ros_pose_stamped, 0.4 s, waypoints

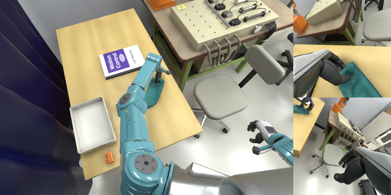R 400 -132 888, 0 0 -100, 99 17 0, 31, tips 15 24 124, 21 70 125, 4 70 125. L 612 375 769, -31 -2 -95, -95 -6 31, 21, tips 15 -28 124, 21 -64 125, 4 -63 125. Base. Camera 76 216 1616, 41 19 -89, 35 -93 -3
right_pose: {position: {x: 0.4004, y: -0.1324, z: 0.8885}, orientation: {x: 0.645, y: 0.764, z: 0.000, w: 0.002}}
right_gripper: {position: 0.0314}
right_thumb: {thumb_x: 0.0152, thumb_y: 0.0237, thumb_z: 0.1241}
right_index: {index_x: 0.0212, index_y: 0.0701, index_z: 0.1253}
right_middle: {middle_x: 0.0037, middle_y: 0.0701, middle_z: 0.1255}
left_pose: {position: {x: 0.6116, y: 0.3754, z: 0.7689}, orientation: {x: 0.722, y: -0.674, z: -0.105, w: 0.116}}
left_gripper: {position: 0.0210}
left_thumb: {thumb_x: 0.0154, thumb_y: -0.0279, thumb_z: 0.1241}
left_index: {index_x: 0.0212, index_y: -0.0644, index_z: 0.1249}
left_middle: {middle_x: 0.0042, middle_y: -0.0634, middle_z: 0.1251}
base: {forward: 0.0000, left: 0.0000, turn_left: 0.000}

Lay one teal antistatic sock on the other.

right_pose: {position: {x: 0.4011, y: -0.1317, z: 0.8890}, orientation: {x: 0.646, y: 0.763, z: -0.001, w: 0.003}}
right_gripper: {position: 0.0311}
right_thumb: {thumb_x: 0.0154, thumb_y: 0.0237, thumb_z: 0.1250}
right_index: {index_x: 0.0212, index_y: 0.0694, index_z: 0.1255}
left_pose: {position: {x: 0.6097, y: 0.3747, z: 0.7669}, orientation: {x: 0.722, y: -0.674, z: -0.106, w: 0.116}}
left_gripper: {position: 0.0101}
left_thumb: {thumb_x: 0.0154, thumb_y: -0.0334, thumb_z: 0.1242}
left_index: {index_x: 0.0211, index_y: -0.0595, index_z: 0.1258}
left_middle: {middle_x: 0.0042, middle_y: -0.0553, middle_z: 0.1252}
